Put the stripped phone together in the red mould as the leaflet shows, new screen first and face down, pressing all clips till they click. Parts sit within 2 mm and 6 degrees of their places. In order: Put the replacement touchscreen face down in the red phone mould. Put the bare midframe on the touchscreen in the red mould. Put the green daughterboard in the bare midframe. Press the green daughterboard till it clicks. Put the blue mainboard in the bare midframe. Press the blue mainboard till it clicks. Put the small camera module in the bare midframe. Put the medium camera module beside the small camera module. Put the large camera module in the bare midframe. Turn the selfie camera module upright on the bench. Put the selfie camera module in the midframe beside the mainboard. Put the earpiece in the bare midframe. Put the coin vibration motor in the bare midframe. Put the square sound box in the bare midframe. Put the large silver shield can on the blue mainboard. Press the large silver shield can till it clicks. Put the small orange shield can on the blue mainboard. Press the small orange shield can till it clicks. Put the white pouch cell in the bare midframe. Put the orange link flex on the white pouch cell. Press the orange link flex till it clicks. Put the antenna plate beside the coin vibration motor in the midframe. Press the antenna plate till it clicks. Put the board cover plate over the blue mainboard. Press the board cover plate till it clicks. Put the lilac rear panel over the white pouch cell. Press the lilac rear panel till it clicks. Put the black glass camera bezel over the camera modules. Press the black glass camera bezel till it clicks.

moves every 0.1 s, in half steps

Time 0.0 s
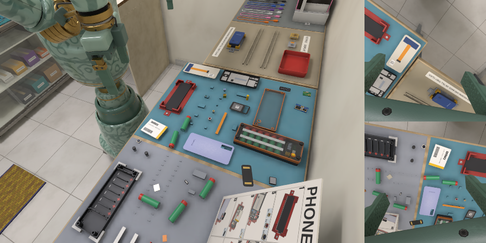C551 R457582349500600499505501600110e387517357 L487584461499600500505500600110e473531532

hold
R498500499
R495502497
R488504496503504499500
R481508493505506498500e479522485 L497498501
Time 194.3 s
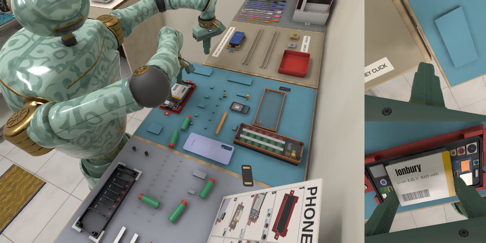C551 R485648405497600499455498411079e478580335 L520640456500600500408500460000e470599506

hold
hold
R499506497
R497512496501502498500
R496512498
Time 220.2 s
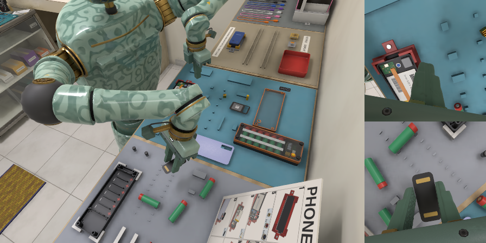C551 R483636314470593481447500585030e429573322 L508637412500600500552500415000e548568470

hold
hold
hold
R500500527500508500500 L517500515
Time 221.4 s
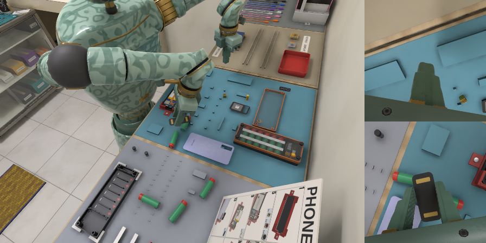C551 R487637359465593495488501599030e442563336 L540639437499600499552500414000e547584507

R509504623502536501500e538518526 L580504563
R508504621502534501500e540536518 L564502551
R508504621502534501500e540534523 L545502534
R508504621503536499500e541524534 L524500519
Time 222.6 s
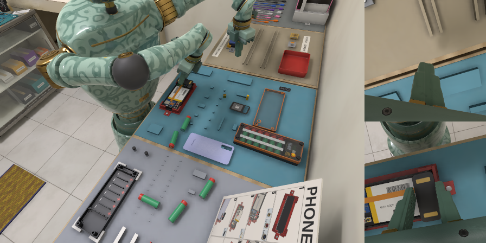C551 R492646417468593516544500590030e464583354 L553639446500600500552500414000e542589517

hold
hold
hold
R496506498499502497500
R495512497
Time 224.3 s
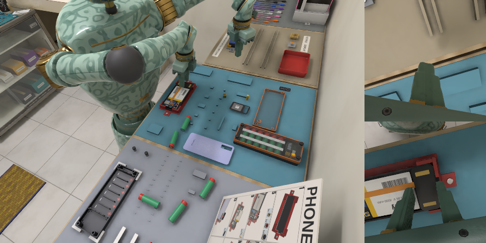C551 R494649415495600502544500590018e462576354 L553639446500600500552500414000e542589517

R503498499496500489500
hold
hold
R497506501
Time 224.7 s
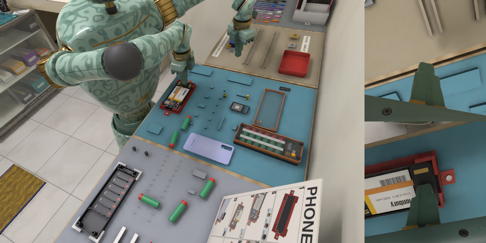C551 R494648415500600500544500590000e461575354 L553640446500600500552500414000e542589517

R498512499
R498514499
R499510502
R499510502
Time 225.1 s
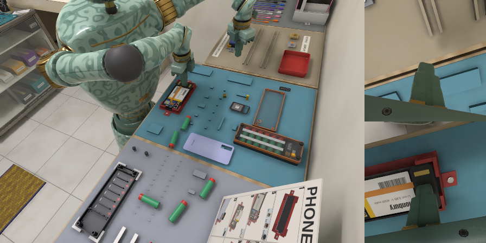C551 R494650415500600500544500590000e462576354 L553639446500600500552500414000e542589517

R499514502
hold
hold
R499514502
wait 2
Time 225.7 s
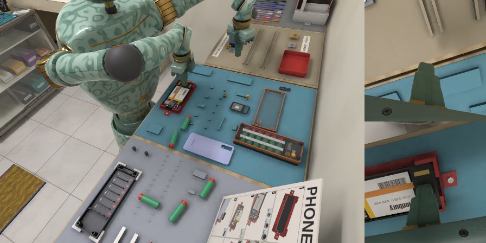C551 R494651415501600500544500590000e462576354 L553639446500600500552500414000e542589517

R497490501 L498500477500494500540
R496466495 L497500449500488500540
R484452474500500500500e478474477 L491498421498484499540
R469454451e462474451 L486498403498480499540
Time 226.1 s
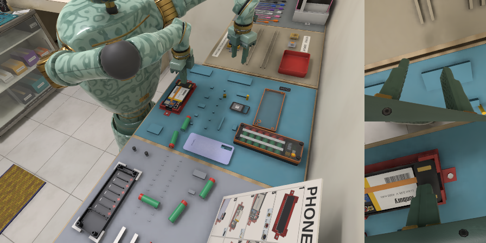C551 R493645413500600500544500590000e460572352 L552640437500600500558500418046e546585508

R453470429e448484431 L486500394498476499534
R442486410 L486502390499476502500
R437492403 L486502390497476501500
R436494400 L486500390498476499500e506474391
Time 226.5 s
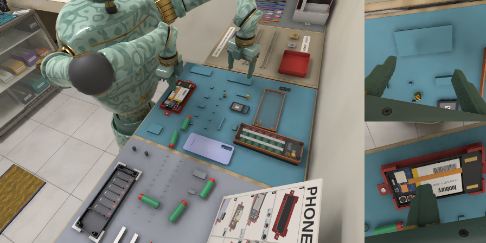C551 R482641396500600501544499590000e446570335 L550640414500600501571501430080e551579486

R439494404 L486500392498476499500e497476391
R442494410 L487500393498476499500
R453496429497500501500 L487502397498476499500
R467498450 L489504407498480499500
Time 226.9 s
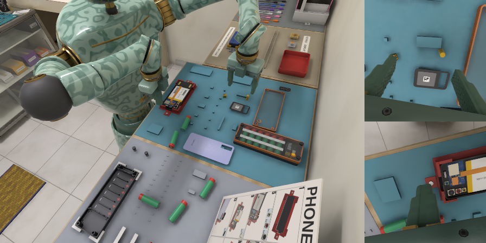C551 R470640378500600501544499590000e427571321 L547640392500600501582501443080e549575463

R482498473 L492516433497486501500
L495524462497492501500
L498518486498496499500
L499506497
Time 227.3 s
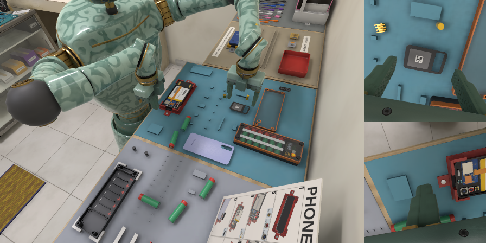C551 R468640375500600500544500590000e423571320 L546644382499600501586501449080e548577453

hold
hold
L503516504
L503530508
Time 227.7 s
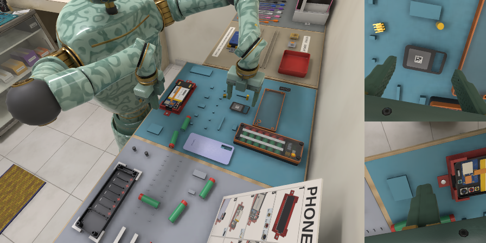C551 R468640375500600500544500590000e424571320 L546645382500600500586500450080e548578453

L503536508500498500500
L501532507
L500526504
L499516502
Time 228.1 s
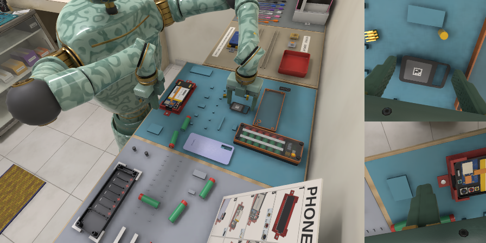C551 R468640375500600500544500590000e424571320 L547652383500600500587500450080e549582453

L500508500
hold
hold
L499498502500500500485
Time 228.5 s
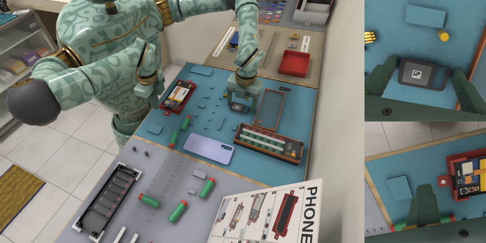C551 R468640375500600500544500590000e424571320 L547653383500600500587500450080e549583453

hold
hold
hold
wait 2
R492500476 L500476500
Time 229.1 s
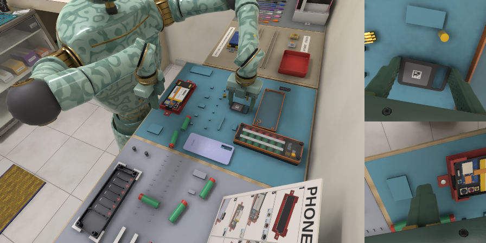C551 R468640375500600500544500590000e424571320 L547653383500600500587500450069e549583453

R485500450 L496454500
R476498423 L481444502
R473498408 L462450505500498500500e489460504
R472500401 L432468510e487458503
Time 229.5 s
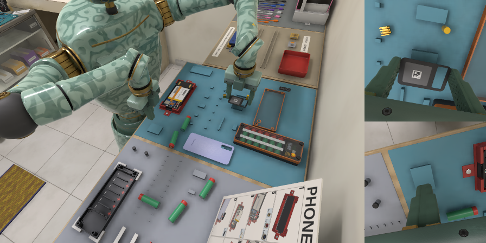C551 R464639363500600500544500590000e409575314 L544645384500600500587500450069e548576454

R473500403 L408486514500498500500
R477500421 L395498516500498500500
R485498445 L393498515499498502500
R492498471 L393500517501498503500
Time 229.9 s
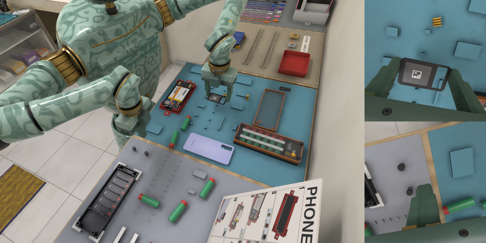C551 R459640344500600501544499590000e395580311 L522642387501600500588499452069e545570453

L391500516501498503500
L391500516499498502500
L392498514499498502500
L393498515
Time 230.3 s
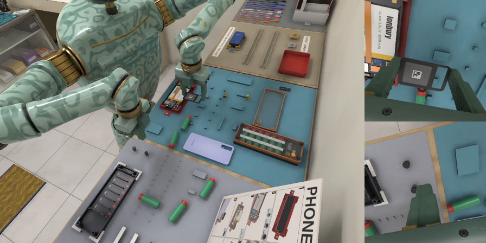C551 R458640342500600501544500590000e394580311 L500642390501600500589499454069e539564446

L398500515501498503500
L418508512
L442518509499498502500
L466526505
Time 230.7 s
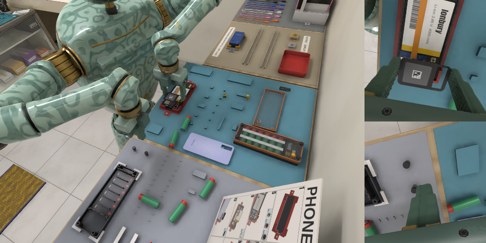C551 R458640342500600500544500590000e394580311 L483644393500600500589500455069e532560437

L483528503
L495518502
hold
hold
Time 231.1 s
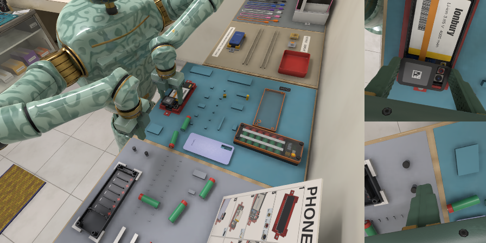C551 R458639342500600500544500590000e394580311 L481648393500600500590500456069e531562435

hold
L503504499501500498500
L506508501503498499500
L504510502
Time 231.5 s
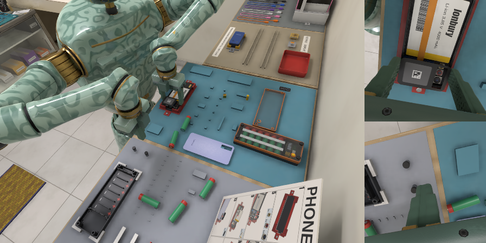C551 R458640342500600500544500590000e394580311 L482649393500600501590500456069e531563434

L502508501
hold
L499500502501500498510
L499500502501500498506
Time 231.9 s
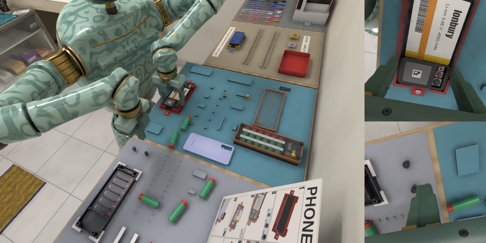C551 R458640342500600500544500590000e394580311 L482650393501600502590500456079e531563434

hold
hold
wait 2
L492492494497500501500
L486486488496500503460
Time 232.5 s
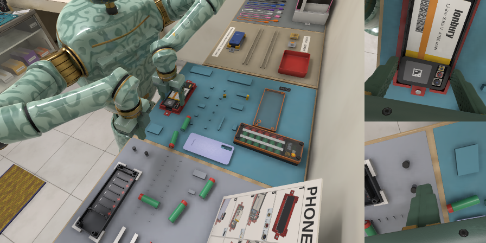C551 R459640343500600500544500590000e394580311 L482650393501600502590500457075e531563433

L487486486496500503460
L489486486496500500460
L497496496499500502465
L501500503499500502500
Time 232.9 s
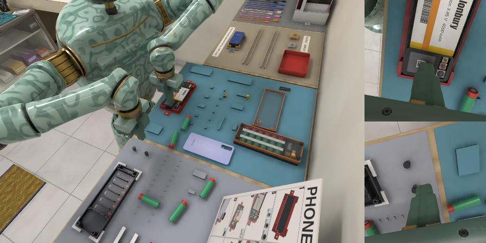C551 R458640342500600500544500590000e394580311 L480648391500600500590500456000e530562433

hold
hold
L498504499
L500512500
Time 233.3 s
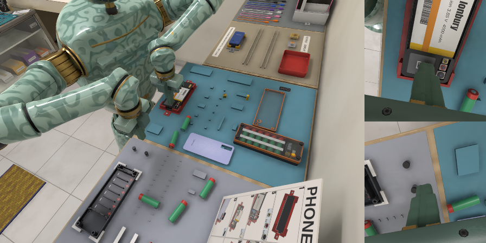C551 R458640342500600500544500590000e394580311 L480649392500600500590500456000e530563433

L500514500
L499512502
L499512502
L499516502
